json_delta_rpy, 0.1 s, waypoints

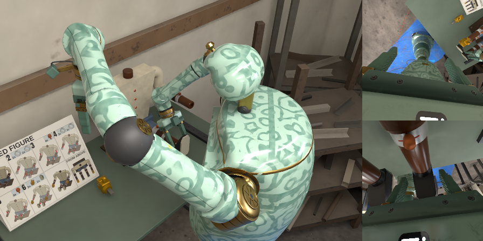R 259 -443 145, -44 29 -85, -56 -83 0, 72. L 403 83 656, 0 0 -100, 0 -100 0, 110. Base. Camera 67 846 1268, 11 -78 -61, -99 -16 2

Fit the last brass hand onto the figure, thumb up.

{"right": {"position": {"x": 9.4, "y": -6.6, "z": 19.1}, "rotation": {"roll": 0.4, "pitch": -0.1, "yaw": 0.0}}, "left": {"position": {"x": 0.5, "y": 1.0, "z": -0.2}}, "base": {"forward": 0.2, "left": 0.5, "turn_left": 0.0}}
